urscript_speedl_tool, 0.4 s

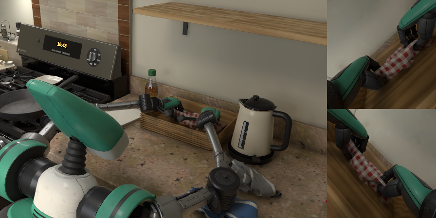R 217 686 1337, 16 86 48, 14 -51 85, 0, tips 17 42 123, 21 58 126, 5 56 124, -12 51 122, -27 53 109. L 95 685 1412, 34 86 38, -64 51 -58, 4, tips 18 -38 124, 20 -60 126, 4 -55 123, -13 -53 122, -27 -57 110. Base. Camera 1638, 2 42 91, 100 -4 0

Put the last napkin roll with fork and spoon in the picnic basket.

speedl(in_tool([0.007, -0.024, 0.009, 0.20, 0.06, 0.03]), a=5) # right
rq_move(255) # right
set_thumb([0.000, 0.000, 0.000]) # right
set_index([0.000, 0.000, 0.000]) # right
set_middle([0.000, 0.000, 0.000]) # right
set_ring([0.000, 0.000, 0.000]) # right
set_little([0.000, 0.000, 0.000]) # right
speedl(in_tool([0.005, 0.023, 0.009, -0.20, 0.05, -0.02]), a=5) # left
rq_move(255) # left
set_thumb([0.000, 0.000, 0.000]) # left
set_index([0.000, 0.000, 0.000]) # left
set_middle([0.000, 0.000, 0.000]) # left
set_ring([0.000, 0.000, 0.000]) # left
set_little([0.000, 0.000, 0.000]) # left
set_base([0.000, 0.000, 0.000])
